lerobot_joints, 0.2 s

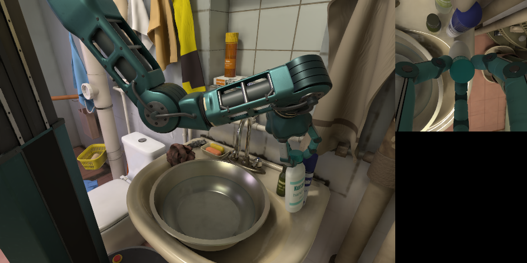R joints 16 29 82 49 -110 65, 588 -27 302, 41 13 -91, 31 -95 1, 27, tips 0 -21 153, 20 11 152, -18 11 152. Torso joints 781. Base. Camera 331 -455 577, 1 91 -42, 100 -2 -1
{"j1.pos": 15.8, "j2.pos": 29.4, "j3.pos": 82.4, "j4.pos": 49.2, "j5.pos": -109.8, "j6.pos": 65.3, "grip.pos": 18, "thumb_x.pos": 0.0, "thumb_y.pos": -21.3, "thumb_z.pos": 152.6, "index_x.pos": 19.8, "index_y.pos": 11.4, "index_z.pos": 152.3, "middle_x.pos": -18.4, "middle_y.pos": 10.6, "middle_z.pos": 152.4, "t1.pos": 780.6, "forward.pos": 0.0, "left.pos": 0.0, "turn_left.pos": 0.0}

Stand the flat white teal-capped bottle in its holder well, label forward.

{"j1.pos": 12.5, "j2.pos": 23.4, "j3.pos": 95.9, "j4.pos": 47.1, "j5.pos": -108.4, "j6.pos": 78.6, "grip.pos": 8, "thumb_x.pos": 0.0, "thumb_y.pos": -9.9, "thumb_z.pos": 147.9, "index_x.pos": 6.1, "index_y.pos": 3.2, "index_z.pos": 145.8, "middle_x.pos": -4.9, "middle_y.pos": 2.5, "middle_z.pos": 145.8, "t1.pos": 780.7, "forward.pos": 0.0, "left.pos": 0.0, "turn_left.pos": 0.0}
